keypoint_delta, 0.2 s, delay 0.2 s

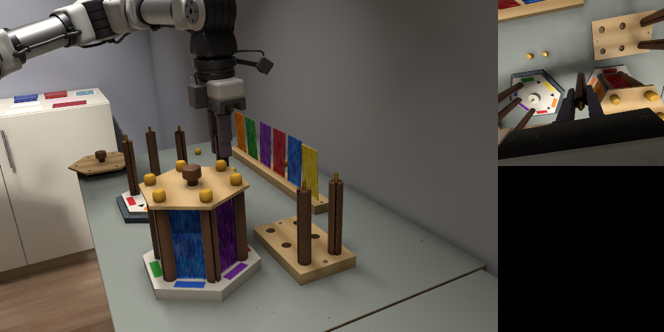R -59 227 693, 0 100 0, 49 0 -87, 20. Base. Camera 388, -2 35 93, 100 5 0

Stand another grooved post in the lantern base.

R409499542503500492492500508 B500500500
